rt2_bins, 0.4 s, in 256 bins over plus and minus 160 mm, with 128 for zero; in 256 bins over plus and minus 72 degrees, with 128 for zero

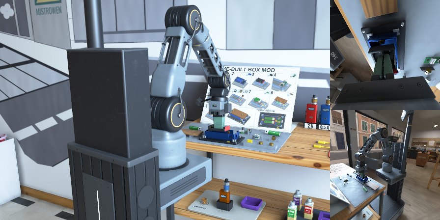R 417 14 908, -10 -6 -99, 98 17 -11, 2. Base. Camera -756 -711 1281, 74 64 -21, 65 -76 -3

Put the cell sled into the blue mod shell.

0 129 130 126 130 126 128 255 128 128 128
